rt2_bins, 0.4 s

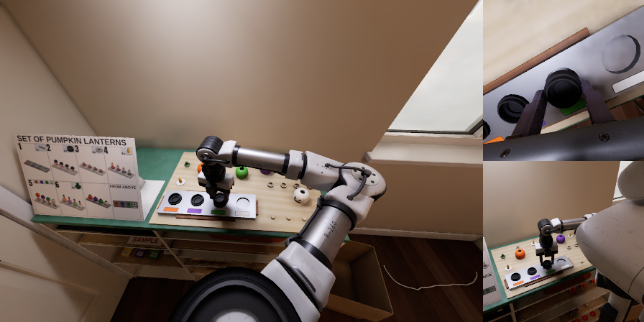R 609 42 938, 0 -1 -100, -41 -91 1, 48. Base. Camera 253 -8 1449, 73 -7 -68, -9 -100 0

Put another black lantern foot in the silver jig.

0 128 128 116 128 128 128 167 128 128 128
